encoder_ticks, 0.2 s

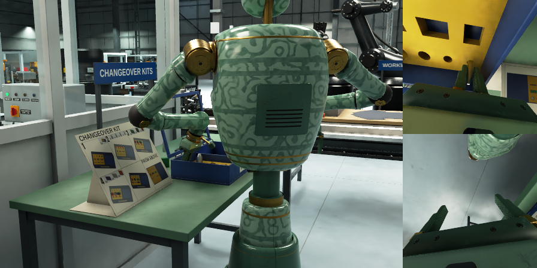R joints 30 61 -60 123 83 -99 87, 303 -278 104, 0 0 -100, 0 100 0, 110. L joints 26 46 -65 116 60 -116 154, 337 267 61, 21 31 -93, -80 60 2, 15. Torso joints 456. Base. Camera -1402 441 504, 97 -14 -17, -14 -99 -1
2392,2742,1361,3448,2989,927,3040,110,2349,2566,1310,3368,2726,723,3804,15,456,0,0,2048

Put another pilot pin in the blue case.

2392,2742,1361,3448,2989,927,3039,110,2346,2563,1307,3357,2714,737,3796,0,456,0,0,2048
